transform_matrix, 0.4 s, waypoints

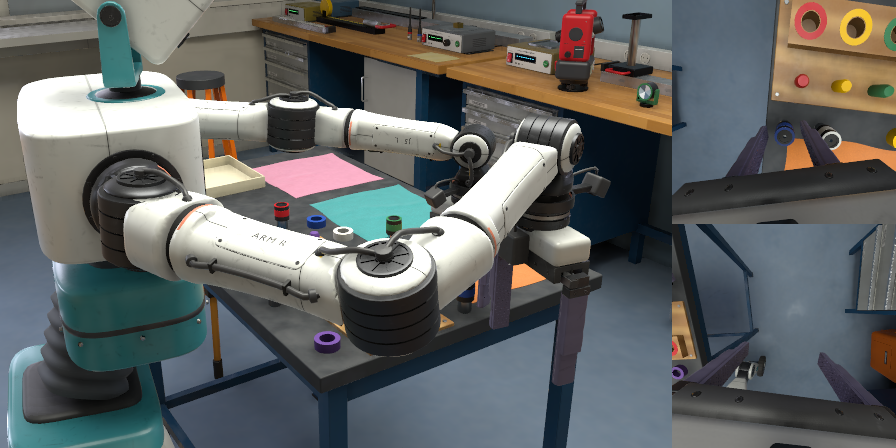R 485 -355 115, 0 0 -100, 0 -100 0, 128. L 587 -27 8, 0 0 -100, -44 90 0, 60. Base. Camera -26 -1048 628, 32 86 -39, 93 -35 -2
right matrix: 1.000 -0.001 0.000 0.485 -0.001 -1.000 0.000 -0.355 0.000 0.000 -1.000 0.115; gripper: 0.128
left matrix: -0.897 -0.443 -0.002 0.587 -0.443 0.897 0.001 -0.027 0.002 0.002 -1.000 0.008; gripper: 0.060
base: 0.000 0.000 0.000

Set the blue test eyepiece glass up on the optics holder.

left matrix: -0.896 -0.443 -0.002 0.587 -0.443 0.896 0.000 -0.028 0.002 0.001 -1.000 0.008; gripper: 0.048
